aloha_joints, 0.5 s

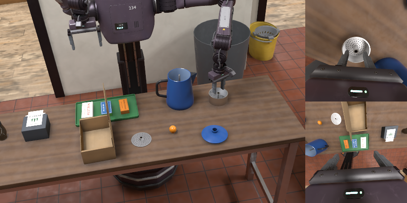R joints -15 147 47 110 -83 56 146, 396 -200 462, 0 0 -100, 0 -100 0, 110. L joints 108 83 -131 108 -68 -5 137, 365 424 77, -1 0 -100, 41 -91 0, 45. Torso joints 827. Base. Camera 1897 -62 1310, -77 7 -63, 14 99 -7
[1.886, 1.455, -2.288, 1.883, -1.180, -0.084, 2.396, 0.41, -0.265, 2.561, 0.829, 1.914, -1.445, 0.982, 2.551, 1.00, 0.827, 0.000, 0.000, 0.000]

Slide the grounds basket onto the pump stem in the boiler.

[1.608, 1.406, -2.151, 1.813, -1.037, -0.117, 2.370, 0.41, -0.263, 2.561, 0.826, 1.916, -1.439, 0.983, 2.554, 1.00, 0.828, 0.000, 0.000, 0.000]
